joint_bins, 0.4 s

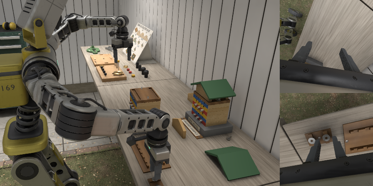R joints 108 78 -127 104 -91 70 27, 381 -412 46, 0 1 -100, 3 100 1, 32. L joints 116 54 -108 91 -75 93 -41, 470 306 232, 0 0 -100, 97 25 0, 74. Torso joints 436. Base. Camera 85 -1072 666, 31 86 -41, 94 -33 1

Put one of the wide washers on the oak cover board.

102 126 147 124 122 123 130 74 128 128 128 128 128 128 128 171 128 128 128 128
